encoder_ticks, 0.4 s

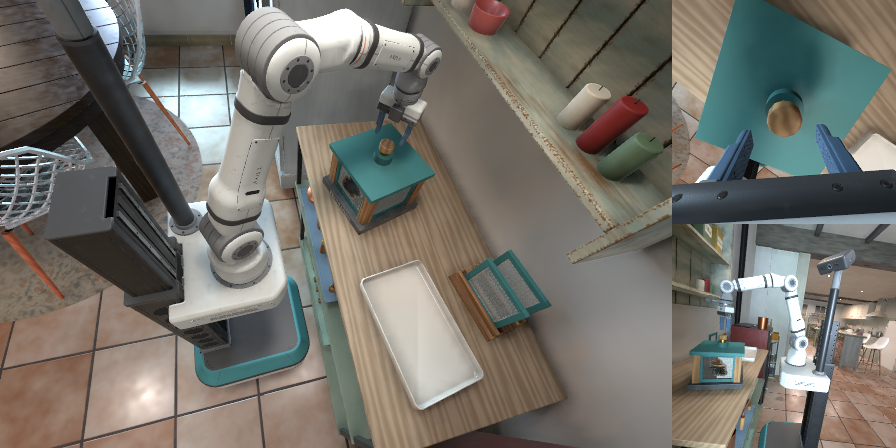R joints -23 15 96 0 70 158, 518 194 297, -1 0 -100, 70 -71 -1, 67. Torso joints 530. Base. Camera 124 -370 880, 24 46 -86, 96 -27 13
1788,2221,3139,2051,2840,3845,67,530,0,0,2048

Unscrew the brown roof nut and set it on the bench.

1788,2229,3152,2051,2814,3713,67,530,0,0,2048
